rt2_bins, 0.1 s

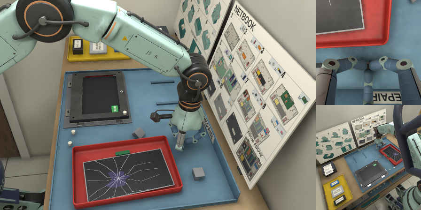R 570 -100 18, 0 0 -100, 59 81 0, 6, tips 0 -12 132, 9 5 132, -10 5 132. Base. Camera 297 -645 662, 25 73 -64, 96 -28 6

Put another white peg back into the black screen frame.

0 128 128 130 128 128 128 255 128 128 128 128 128 128 128 128 128 128 128 128
